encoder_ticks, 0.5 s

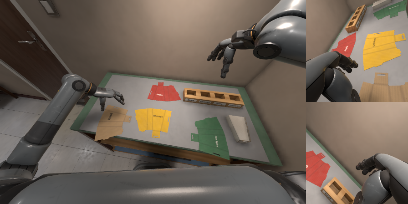R joints -26 107 42 133 86 -65 52, 490 -291 371, 0 0 -100, 100 0 0, 96, tips 17 -13 122, 29 106 123, 6 107 125, -18 107 121. L joints 8 48 -8 121 77 -84 -27, 470 219 132, -12 -3 -99, -43 90 2, 96, tips 17 13 122, 29 -106 123, 6 -107 125, -18 -107 121. Torso joints 666. Base. Camera 123 -3 631, 59 -2 -81, -4 -100 0
1758,3267,2530,3564,3022,1306,2641,96,17,-13,122,29,106,123,6,107,125,-18,107,121,2143,2594,1961,3420,2927,1096,1739,96,17,13,122,29,-106,123,6,-107,125,-18,-107,121,666,0,0,2048

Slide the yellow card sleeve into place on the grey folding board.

1758,3267,2530,3564,3022,1306,2641,96,17,-13,122,29,106,124,6,107,125,-18,107,121,1975,2558,2048,3420,3002,1139,1431,96,17,13,122,29,-106,123,6,-107,125,-18,-107,121,666,0,0,2048
